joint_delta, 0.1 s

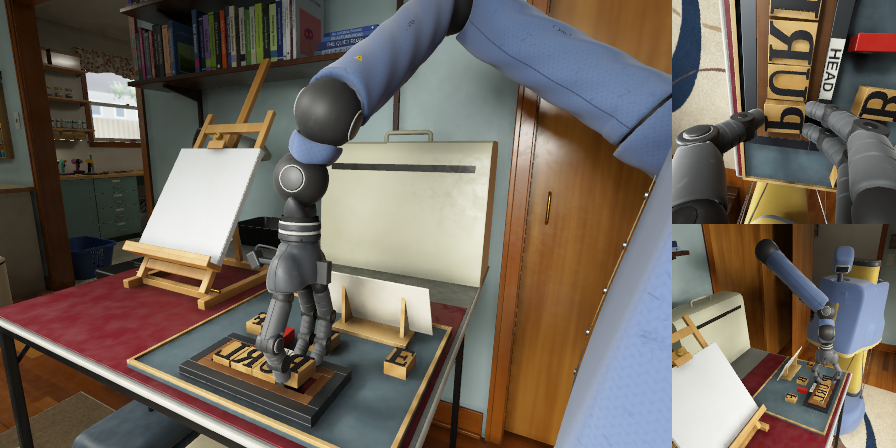R joints 129 -7 -112 116 -45 22 -78, 468 263 61, -4 8 -100, 40 -91 -9, 46, tips 0 -34 176, 15 35 178, -15 34 178. Torso joints 404. Base. Camera 56 525 361, 76 -62 -20, -63 -77 0

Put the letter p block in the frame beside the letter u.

R498501498502500496500485t500510498i500494498m500492499 B500500500
